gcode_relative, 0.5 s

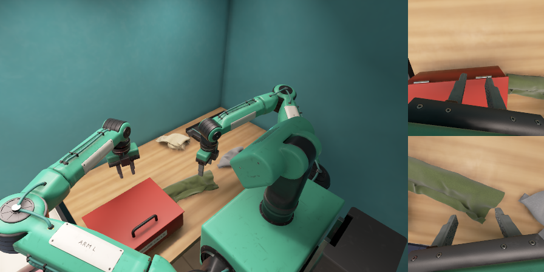R 449 -158 107, 8 0 -100, 32 -95 2, 70. L 599 124 152, 0 -1 -100, -26 -97 1, 35. Base. Camera -63 374 841, 56 -56 -61, -69 -72 3

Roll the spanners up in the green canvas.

T1 G91 G1 X15.9 Y12.1 Z-3.7 A-0.2 B3.6 C20.1 S73.0
T2 G91 G1 X56.4 Y63.9 Z-7.7 A0.0 B0.1 C-4.1 S34.8
